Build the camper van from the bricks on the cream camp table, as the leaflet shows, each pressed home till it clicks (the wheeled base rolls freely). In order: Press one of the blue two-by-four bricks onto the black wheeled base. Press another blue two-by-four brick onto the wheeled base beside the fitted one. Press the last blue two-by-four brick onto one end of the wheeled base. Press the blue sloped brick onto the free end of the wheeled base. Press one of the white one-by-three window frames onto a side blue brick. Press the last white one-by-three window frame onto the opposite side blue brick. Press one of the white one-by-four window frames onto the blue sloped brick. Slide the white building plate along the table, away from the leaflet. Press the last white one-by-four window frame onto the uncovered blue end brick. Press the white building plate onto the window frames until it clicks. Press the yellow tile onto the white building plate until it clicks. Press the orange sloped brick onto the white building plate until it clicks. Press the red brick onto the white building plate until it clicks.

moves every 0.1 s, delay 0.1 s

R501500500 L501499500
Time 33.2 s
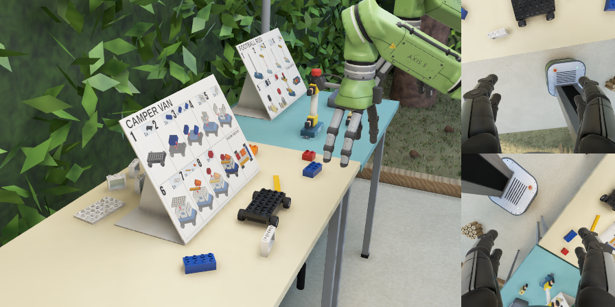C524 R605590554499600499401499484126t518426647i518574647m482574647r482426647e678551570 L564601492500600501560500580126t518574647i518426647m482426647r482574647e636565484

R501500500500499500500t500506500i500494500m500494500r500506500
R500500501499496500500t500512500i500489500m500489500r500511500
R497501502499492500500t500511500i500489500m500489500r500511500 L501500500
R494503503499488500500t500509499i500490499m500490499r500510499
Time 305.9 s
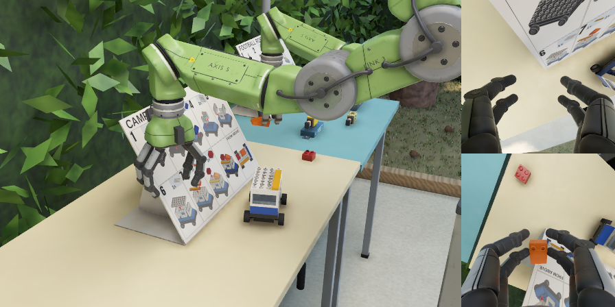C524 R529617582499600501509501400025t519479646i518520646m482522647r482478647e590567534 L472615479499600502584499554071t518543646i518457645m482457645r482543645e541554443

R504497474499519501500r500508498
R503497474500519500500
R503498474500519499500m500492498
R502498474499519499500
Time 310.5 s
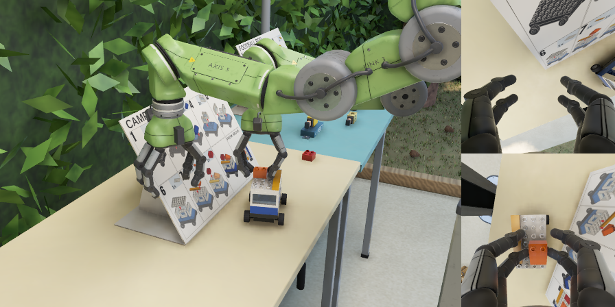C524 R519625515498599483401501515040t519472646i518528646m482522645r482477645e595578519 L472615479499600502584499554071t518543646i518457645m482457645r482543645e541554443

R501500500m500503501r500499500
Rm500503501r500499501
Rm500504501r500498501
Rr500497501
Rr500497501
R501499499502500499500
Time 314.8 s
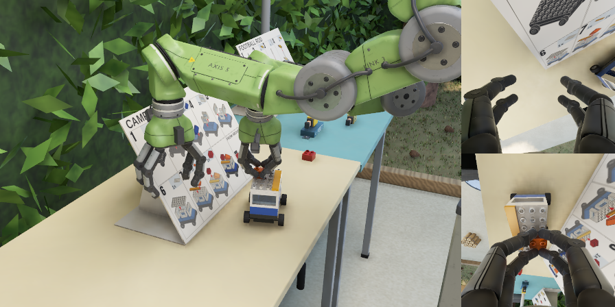C524 R519625516505596528401500515000t519492646i518508646m482508645r482493645e591577514 L472615479499600502584499554071t518543646i518457645m482457645r482543645e541554443

R505512501499500498500i500502501m500503502r500496502
R505512502t500498500
R506512502t500498501r500495503
Rm500504503
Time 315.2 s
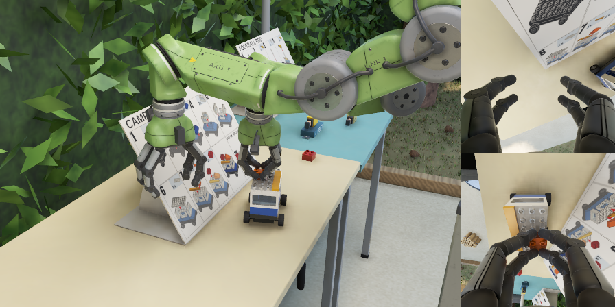C524 R519626516505596527401501515001t519491646i518508646m482508645r482493645e590577514 L472615479499600502584499554071t518543646i518457645m482457645r482543645e541553443

R505508501i500503501r500494503
R504505501500500499500t499497501i500503501m500505503
R503502501500500500500t499497501i500503501m500505503r500493503
R502498500i500503502m500506504
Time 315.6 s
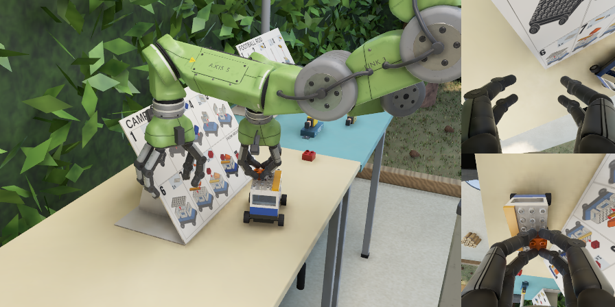C524 R519625516505596528401501515001t519491646i518509646m482507645r482493646e590577514 L472615479499600502584499554071t518543646i518457645m482457645r482543645e541554443

R502494499r500493503
R502492499t500499501i500501501m500505502
R501494500500500501500t500501500i500498499m500500499r500502499
Rm500497498r500504498
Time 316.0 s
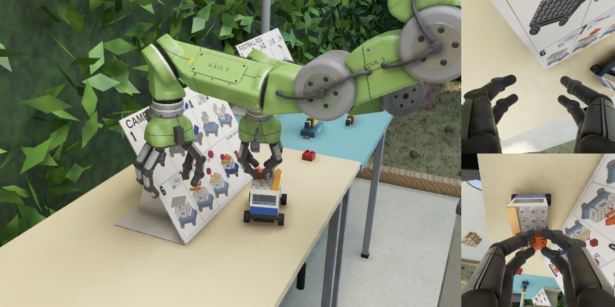C524 R519623516505596527401501515007t518489647i518512648m482513649r482486649e590576514 L472615479499600502584499554071t518543646i518457645m482457645r482543645e541554443

Rm500497498
hold
R501499500
R501494500r500501500
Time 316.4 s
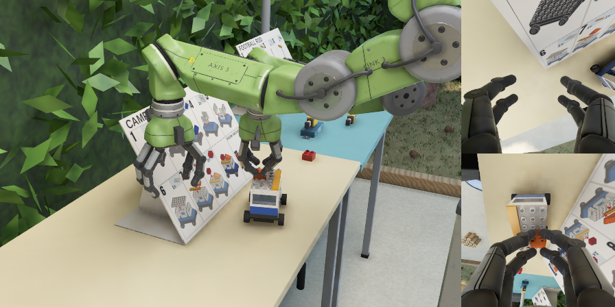C524 R519623516505596527401500515004t518490647i518510647m482510647r482490647e591576514 L472615479499600502584499554071t518543646i518457645m482457645r482543645e541554443

R502490500
R503486503499501500500
R506485508498502500500t501498500i500502500m500502500r500497500
R511487520497503500500t501492500i500508500m500508500r500492500
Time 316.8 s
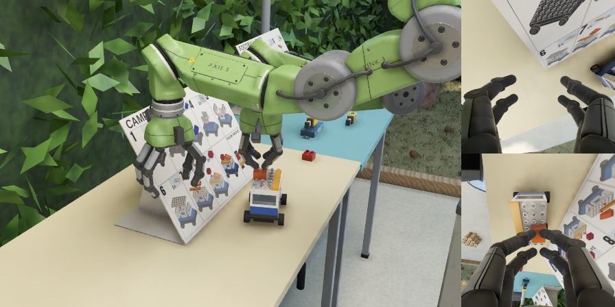C524 R520618517505596526401500516004t518490647i518510647m482510647r482490647e591576514 L472615479499600502584499554071t518543646i518457645m482457645r482543645e541554443

R516491531496503501500t500487500i500513500m500513500r500487500
R520494540494504501500t500484500i500517500m500517500r500483500e519499510
R523497545494505501500t500487500i500515500m500515500r500486500e520499509
R525500548494505501500r500491500e518501507
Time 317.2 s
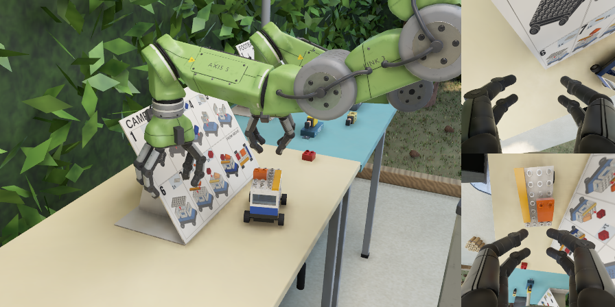C524 R527615531504598518402500521034t518474647i518524647m482524647r482476647e597575517 L472615479499600502584499554071t518543646i518457645m482457645r482543645e541553443

R525502548494505501500m500504500e515503505
R525502547494506501500e511502504
R524503546495506502500e507501504
R524505547495505502500e503500505
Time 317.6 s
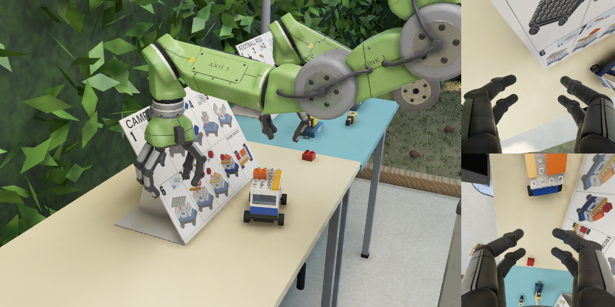C524 R537615552503600508404501529046t519469647i518531647m482531647r482470647e604576520 L472615479499600502584499554071t518543646i518457645m482457645r482543645e541553443

R524506547494505502500e499500507
R524508547494505502500e496500510
R524512546495505502500e495500513
R523516545495505502500
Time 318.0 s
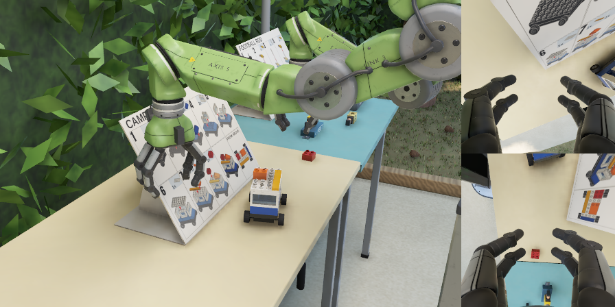C524 R548619572499600498407500536046t519469647i518531647m482531647r482469647e604576523 L472615479499600502584499554071t518543646i518457645m482457645r482543645e541553443

R522520543495505502500
R520527538495506502500
R517533531495505502500
R511533521496504502500
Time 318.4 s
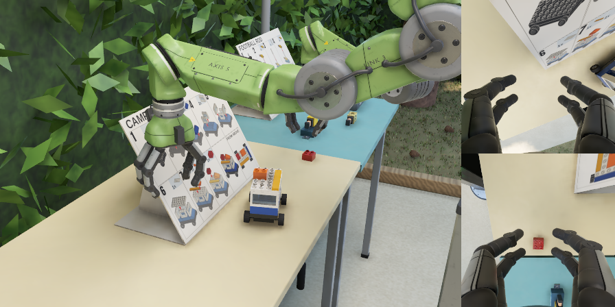C524 R557629589495599488410501544046t519469647i518531647m482531647r482469647e602576531 L472615479499600502584499554071t518543646i518457645m482457645r482543645e541553443

R506530511498504502500
R503522504499503502500
R501514500
hold
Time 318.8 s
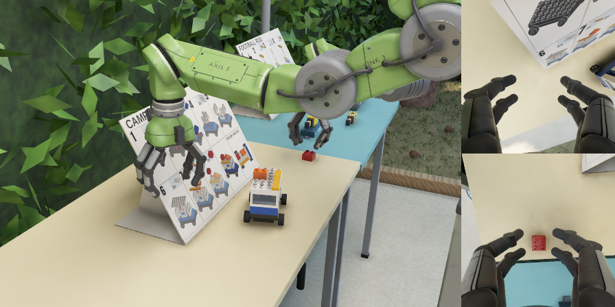C524 R559641594492598484412500548046t519469647i518531647m482531647r482469647e601577536 L472615479499600502584500554071t518543646i518457645m482457645r482543645e541553443

hold
R500500499
hold
hold
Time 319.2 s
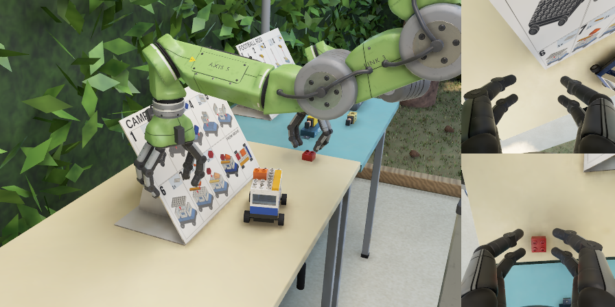C524 R559642594492599485412500548046t519469647i518531647m482531647r482469647e601577536 L472615479499600502584500554071t518543646i518457645m482457645r482543645e541553443

R500504499
R499509499
R499513499
R500514499
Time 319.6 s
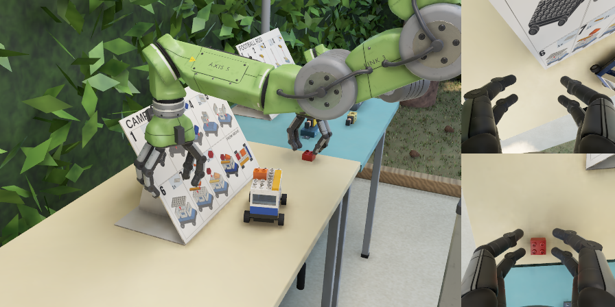C524 R558645594492598485412500548046t519469647i518531647m482531647r482469647e601577536 L472615479499600502584500554071t518543646i518457645m482457645r482543645e541553443

R501512499500500500500
R501508500
R501504500
hold
